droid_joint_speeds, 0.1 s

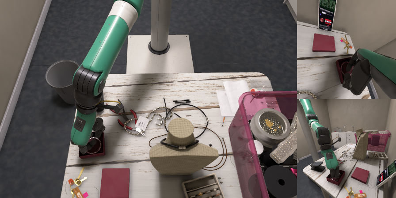R joints 24 35 42 -7 -53 16, 719 -277 20, -16 12 -98, 78 -59 -21, 0, tips 24 44 133, 27 72 135, 9 54 88. Camera 986 -92 753, -50 1 -86, 1 100 0

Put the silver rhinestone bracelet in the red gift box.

[0.00, -0.02, 0.08, 0.01, -0.06, -0.01, 1.00, 0.000, 0.000, 0.000, 0.000, 0.000, 0.000, 0.000, 0.000, 0.000]
